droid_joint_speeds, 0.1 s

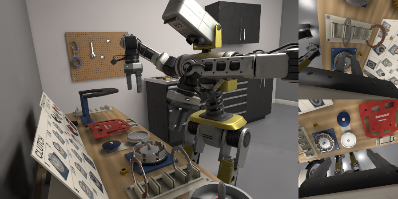R joints 143 50 -124 122 -58 82 -106, 342 -200 274, 0 0 -100, -25 -97 -1, 110. L joints 95 44 -92 126 77 -77 -26, 402 103 170, 30 -15 -94, 89 -31 33, 18. Torso joints 427. Base. Camera 881 531 416, -64 -74 -22, -75 66 -7

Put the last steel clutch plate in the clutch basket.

[0.00, 0.00, 0.00, 0.00, 0.00, 0.00, 0.01, 0.00, 0.03, -0.08, 0.00, -0.69, 0.65, -0.38, -0.55, 0.84, 0.000, 0.000, 0.000, 0.00]
